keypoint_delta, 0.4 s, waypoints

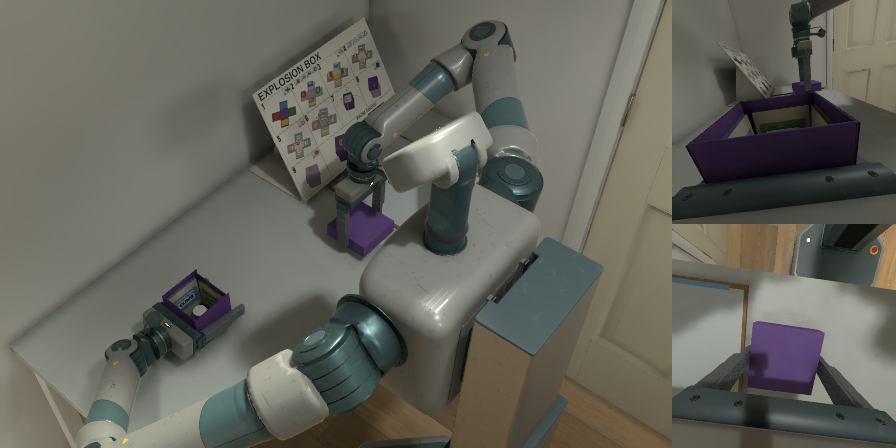R 53 1385 1292, 0 100 0, -65 0 -76, 110. L -255 1404 1097, 64 17 75, 76 0 -65, 101. Base. Camera 1431, 0 73 68, 100 0 0

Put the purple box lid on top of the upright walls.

R473405481508499484493500515 L500500500496500504505500496 B500500500
